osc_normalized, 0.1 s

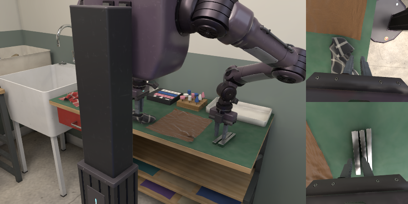R 417 -173 848, 1 0 -100, -11 -99 0, 26. L 304 205 901, 1 0 -100, -100 -5 -1, 18. Base. Camera -565 -488 1404, 76 53 -38, 58 -81 2

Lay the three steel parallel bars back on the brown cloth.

[0.005, -0.018, 0.023, 0.000, 0.000, 0.000, 0.53, 0.002, 0.000, -0.001, 0.000, 0.000, 0.000, 0.67, 0.000, 0.000, 0.000]
